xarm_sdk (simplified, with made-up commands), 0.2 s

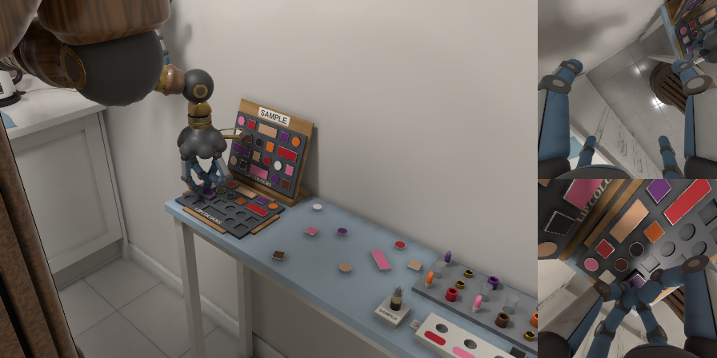R 525 -41 42, 1 0 -100, -97 25 0, 7, tips 0 -5 178, 34 0 132, 0 21 180, 17 0 149. L 642 257 329, 0 0 -100, 0 -100 0, 195, tips 0 110 179, 110 0 179, 0 -110 179, -110 0 179. Base. Camera -353 -693 709, 76 39 -52, 46 -89 0
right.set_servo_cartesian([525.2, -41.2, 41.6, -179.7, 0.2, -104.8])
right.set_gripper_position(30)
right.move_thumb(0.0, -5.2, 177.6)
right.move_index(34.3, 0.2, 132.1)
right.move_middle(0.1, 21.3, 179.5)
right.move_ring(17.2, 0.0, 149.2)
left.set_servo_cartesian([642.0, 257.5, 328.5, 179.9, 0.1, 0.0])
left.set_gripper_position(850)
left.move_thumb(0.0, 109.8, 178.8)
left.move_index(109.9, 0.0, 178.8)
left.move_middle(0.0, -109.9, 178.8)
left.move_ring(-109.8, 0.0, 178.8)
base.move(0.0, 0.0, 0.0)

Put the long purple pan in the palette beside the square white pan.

right.set_servo_cartesian([528.2, -42.1, 39.0, -181.2, 0.0, -104.8])
right.set_gripper_position(0)
right.move_thumb(0.0, 0.1, 174.6)
right.move_index(34.7, 0.2, 132.2)
right.move_middle(0.1, 13.5, 175.5)
right.move_ring(17.1, 0.0, 149.3)
left.set_servo_cartesian([642.0, 257.4, 328.5, 180.0, 0.1, 0.0])
base.move(0.0, 0.1, 0.0)
